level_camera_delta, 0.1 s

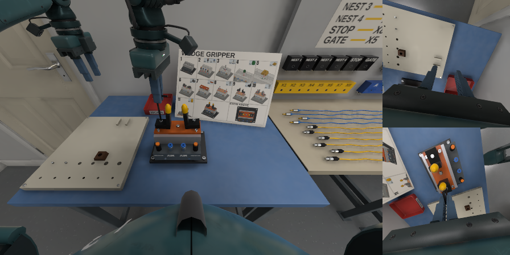R -90 178 313, -6 100 1, -14 0 -99, 4. L -359 176 470, 0 100 0, 0 0 100, 43. Base. Head 0 43. Camera 1245, 0 68 73, 100 0 0

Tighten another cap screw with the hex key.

R499495499500509500496 L499500500500500500500 B500500500
